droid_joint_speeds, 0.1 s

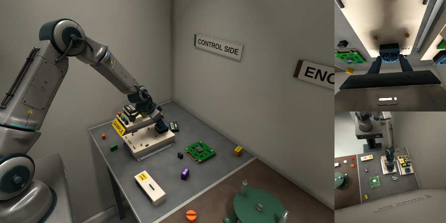R joints -36 42 -15 105 -12 8 36, 624 217 85, 48 3 -88, -6 100 0, 51. Torso joints 590. Camera 246 -512 670, 42 74 -53, 86 -50 -2

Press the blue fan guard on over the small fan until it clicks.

[0.00, 0.05, -0.01, -0.01, 0.01, -0.03, 0.01, 0.63, -0.002]
